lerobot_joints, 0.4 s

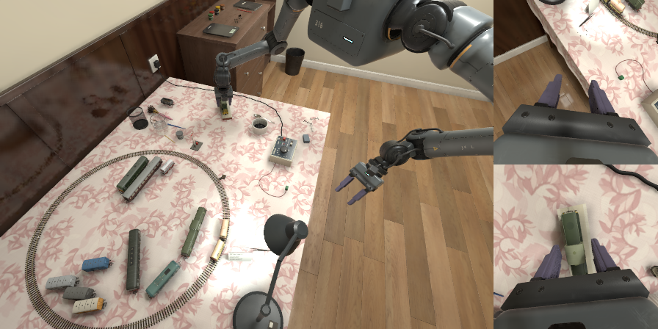R joints -12 28 9 89 -69 -77 -11, 293 -470 58, -9 -29 -95, -96 29 0, 58. L joints 6 83 -104 130 59 -30 -127, 202 361 173, 64 -1 -77, 0 -100 0, 52. Torso joints 645. Base. Camera 717 538 871, -31 -53 -79, -87 49 1
{"right_j1.pos": -11.9, "right_j2.pos": 28.4, "right_j3.pos": 9.2, "right_j4.pos": 89.4, "right_j5.pos": -68.5, "right_j6.pos": -77.0, "right_j7.pos": -10.6, "right_grip.pos": 61, "left_j1.pos": 6.4, "left_j2.pos": 82.7, "left_j3.pos": -103.9, "left_j4.pos": 129.6, "left_j5.pos": 58.5, "left_j6.pos": -30.3, "left_j7.pos": -127.2, "left_grip.pos": 55, "t1.pos": 644.9, "forward.pos": 0.0, "left.pos": 0.0, "turn_left.pos": 0.0}

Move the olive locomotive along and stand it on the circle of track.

{"right_j1.pos": -14.7, "right_j2.pos": 15.4, "right_j3.pos": 18.3, "right_j4.pos": 103.7, "right_j5.pos": -72.4, "right_j6.pos": -90.4, "right_j7.pos": -22.6, "right_grip.pos": 61, "left_j1.pos": 6.3, "left_j2.pos": 82.3, "left_j3.pos": -103.9, "left_j4.pos": 129.5, "left_j5.pos": 58.6, "left_j6.pos": -30.4, "left_j7.pos": -127.3, "left_grip.pos": 55, "t1.pos": 645.6, "forward.pos": 0.1, "left.pos": 0.0, "turn_left.pos": 0.0}
